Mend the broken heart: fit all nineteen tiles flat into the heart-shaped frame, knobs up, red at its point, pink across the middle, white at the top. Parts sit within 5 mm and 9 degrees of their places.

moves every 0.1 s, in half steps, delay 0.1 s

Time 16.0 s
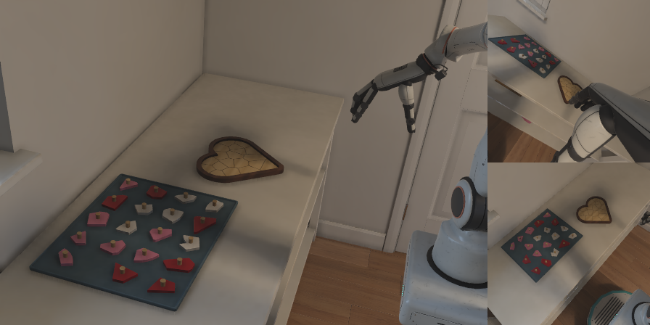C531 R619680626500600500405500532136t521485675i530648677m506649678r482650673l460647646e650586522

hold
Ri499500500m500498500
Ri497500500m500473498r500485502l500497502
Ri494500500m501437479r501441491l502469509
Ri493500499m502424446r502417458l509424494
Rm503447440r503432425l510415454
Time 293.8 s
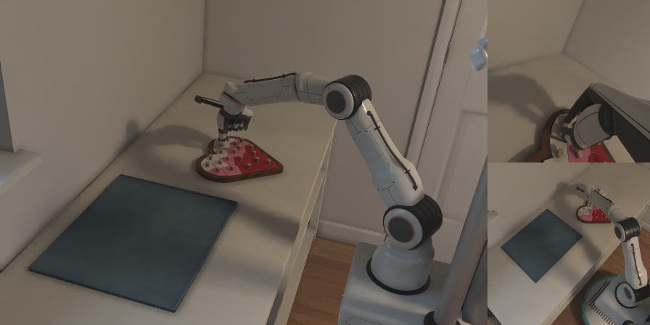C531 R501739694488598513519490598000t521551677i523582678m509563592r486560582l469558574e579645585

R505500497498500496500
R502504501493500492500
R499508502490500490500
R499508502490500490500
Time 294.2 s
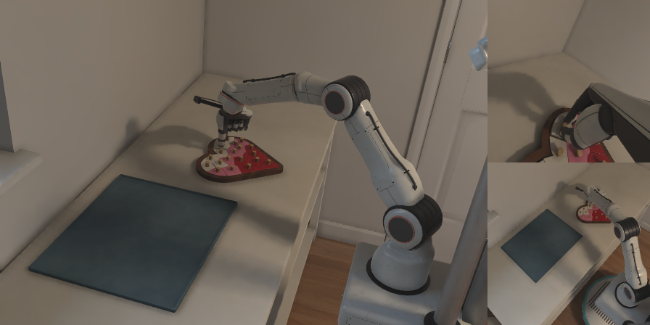C531 R502739693491599510518492598000t522551677i523581678m509563592r486560582l469558574e578646585

R496508505491500492500
R498510506492500494500
R499512504
hold
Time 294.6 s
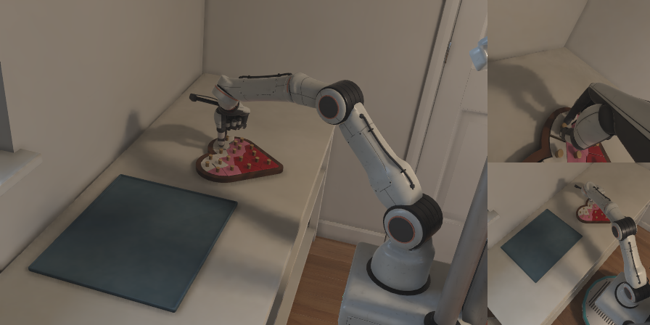C531 R501739694496600505518496598000t521550677i523579677m509563592r486560582l469558574e575650588

hold
hold
hold
hold
R503498500
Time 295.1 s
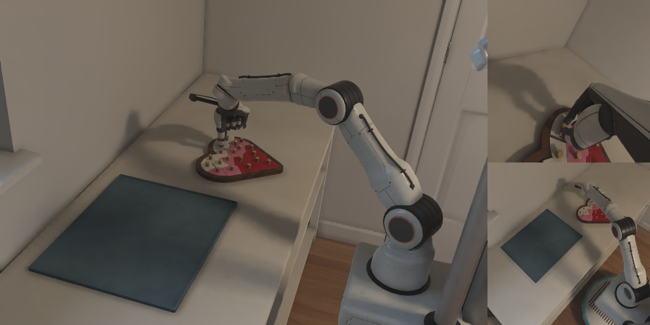C531 R501739694496600505518495598000t521550677i523579677m509563592r486560582l469558574e575651589

R503484500
R503466500498500499500t501509497i500497499
R498454493t501505499i500498500l500500501
R489460466t501504499m500500502r500500502l501500502
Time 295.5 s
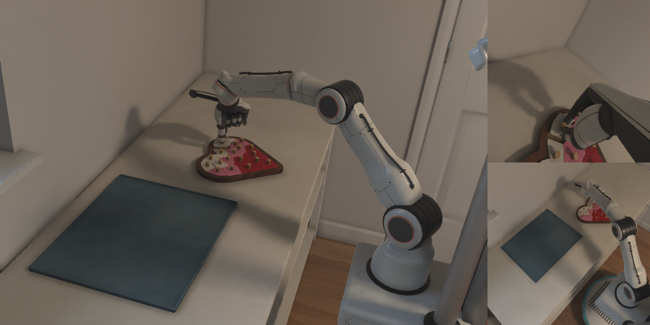C531 R501735694497600504518496598000t521553676i523581678m509563592r486560582l469558574e576650588

R479474437498500499500m500500503r500499503l501499503
R472486413i500498499m500499503
R467494401t499501501i500497500m500499512r500498510l500498509
R465500397498500499500i500498501
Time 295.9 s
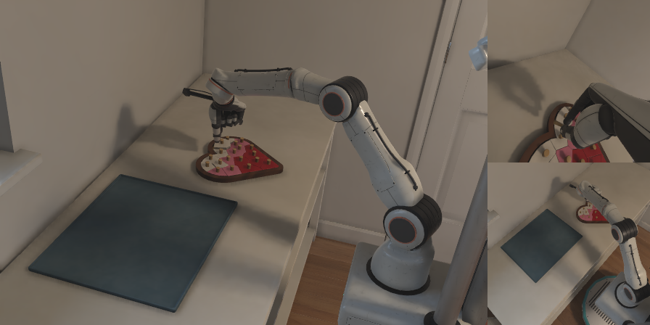C531 R496730680497600504518497598000t522556675i523577677m509562595r486559585l470557577e576645582

R465500397t499502501i500498501
R467498398t500499500
R469498405t500505498i501495498m500500499r500500499l501500499
R483498445t500507498i501493498m500499495r500500496l501501496
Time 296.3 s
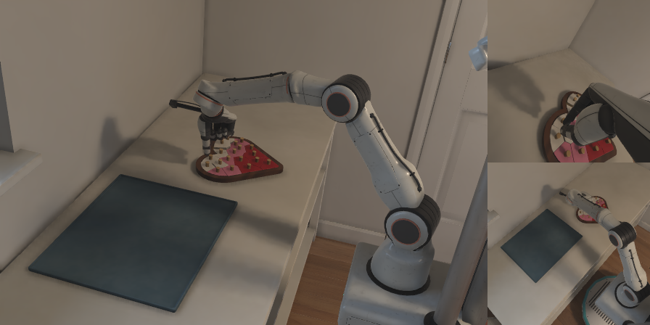C531 R489730657497600504518496598000t521556677i523576679m509562605r486557594l469556585e576640572

Ri501494498r500500496
R503500503496500499500t500504499i500497499m500500495r500500496l501501496
Rm500500496r500500496l500501497
Rm500501497r500501497l500500497
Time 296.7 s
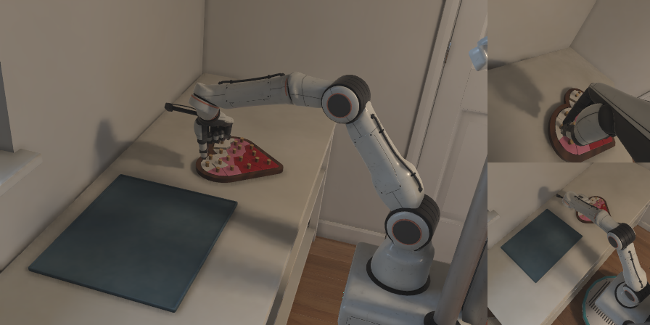C531 R487730653498600503518497598000t521558676i523575678m509561599r486557589l470557580e575640569

R501496498t501503499i501497499m500501498
R501484498498500499500t500500499i500500499m500501500r500501501l501499501
R500470500495500496500t500494500i499506500m500500503r500500503l500500502
R502466501t500490500i499510500r499501505l500499502
